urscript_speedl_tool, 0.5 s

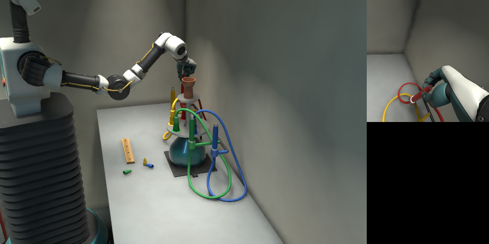R 3 593 1688, -8 99 13, 56 -6 82, 8, tips 15 34 124, 23 57 125, 5 58 126, -10 43 55, -22 42 50. Base. Camera 922, 0 44 90, 100 -1 0

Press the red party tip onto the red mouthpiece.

speedl(in_tool([0.001, 0.002, 0.014, 0.00, 0.00, 0.00]), a=5)
rq_move(255)
set_thumb([0.000, 0.009, -0.004])
set_index([-0.001, -0.007, -0.003])
set_middle([0.000, -0.006, -0.005])
set_ring([0.000, 0.000, 0.000])
set_little([0.000, 0.000, 0.000])
set_base([0.000, 0.000, 0.000])
